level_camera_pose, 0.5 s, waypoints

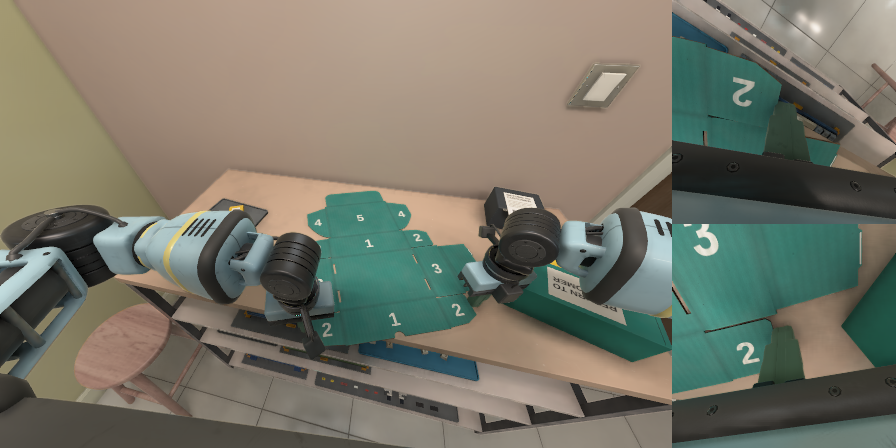R 306 466 236, 3 100 0, 99 -3 13, 0. L -62 466 183, -1 100 1, -99 -1 -14, 0. Base. Head 6 44. Camera 479, 0 70 72, 100 0 0
R576616309503600500599497513000 L485616296499600501401499486000 B500500500 E500500

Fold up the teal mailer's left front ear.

R562614306500600500600500502000 L473614303501600501400501499000 E500499
